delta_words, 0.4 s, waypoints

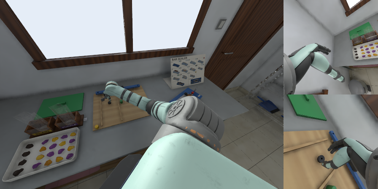R -243 585 503, 0 100 0, -67 0 74, 37, tips 13 14 104, 20 64 105, 5 64 105. L -491 106 -114, 0 100 0, 79 0 -62, 81, tips 13 10 103, 18 -89 104, 3 -90 105. Base. Head -52 44. Camera 1450, 3 72 70, 100 -4 0

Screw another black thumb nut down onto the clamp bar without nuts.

R down 38 close 1t500500500i500500500m500500500 L right 0 tipaway 0 B500500500
